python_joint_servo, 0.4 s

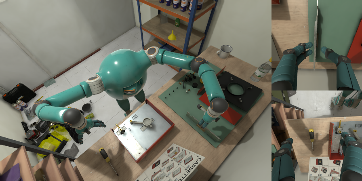R joints 142 108 -87 118 -62 109 122, 353 -371 218, 0 -2 -100, -18 98 -2, 126, tips 0 -75 145, 12 74 147, -12 74 147. L joints 114 55 -74 63 -83 98 133, 627 226 105, 0 0 -100, -15 99 0, 22, tips 0 20 146, 12 -19 147, -12 -19 147. Torso joints 410. Base. Camera 727 -192 972, -52 18 -83, 51 85 -13
right.servo_j([2.473, 1.891, -1.523, 2.056, -1.077, 1.905, 2.130])
right.gripper.move(0.126)
right.move_thumb(0.000, -0.075, 0.145)
right.move_index(0.012, 0.074, 0.147)
right.move_middle(-0.012, 0.074, 0.147)
left.servo_j([1.996, 0.962, -1.284, 1.102, -1.444, 1.713, 2.313])
left.gripper.move(0.022)
left.move_thumb(0.000, 0.020, 0.146)
left.move_index(0.012, -0.019, 0.147)
left.move_middle(-0.012, -0.019, 0.147)
torso.move(0.410)
base.move(0.000, 0.000, 0.000)

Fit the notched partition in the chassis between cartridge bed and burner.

right.move_thumb(0.000, -0.076, 0.145)
right.move_index(0.012, 0.074, 0.146)
right.move_middle(-0.012, 0.074, 0.146)
left.servo_j([1.959, 0.956, -1.293, 1.125, -1.458, 1.677, 2.328])
